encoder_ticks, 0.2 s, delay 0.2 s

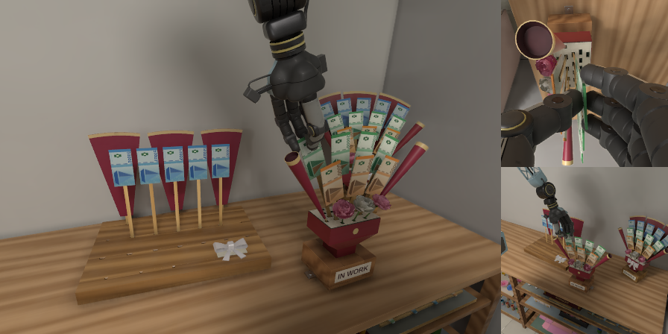R joints -29 51 -40 121 25 15 -12, 616 -149 361, 5 -40 -91, 98 -16 12, 0, tips 0 -12 175, 30 4 177, 0 8 178, -30 8 177. Torso joints 821. Base. Camera 188 232 490, 82 -47 -33, -49 -87 3
1721,2629,1596,3421,2332,2215,1912,0,0,-12,175,30,4,177,0,8,178,-30,8,177,821,0,0,2048

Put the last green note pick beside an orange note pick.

1735,2640,1609,3418,2335,2202,1910,0,0,0,170,30,-1,175,0,-1,174,-30,3,175,821,0,0,2048
